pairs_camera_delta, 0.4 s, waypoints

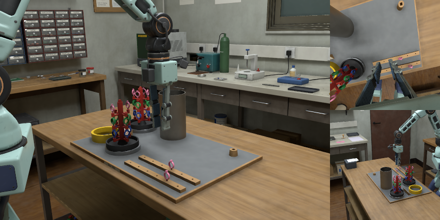R -12 35 972, 3 97 26, 67 17 -73, 29. Base. Camera 429, -3 -97 -26

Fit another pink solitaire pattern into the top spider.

position x=+29 y=+78 z=-54 rotation rx=+0.0 ry=+0.0 rz=+0.0 | base forward=+0 left=+0 turn_left=+0.0
